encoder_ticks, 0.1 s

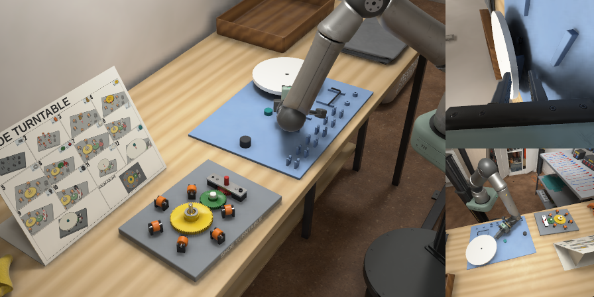R joints 29 48 4 111 -77 77 69, 352 -376 44, -52 -78 -34, 19 28 -94, 28. Torso joints 466. Base. Camera 1254 827 1003, -39 -69 -61, -87 50 -1
2375,2596,2096,3308,1175,2926,2830,28,466,0,0,2048

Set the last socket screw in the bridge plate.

2388,2594,2084,3314,1159,2910,2830,28,466,0,0,2048
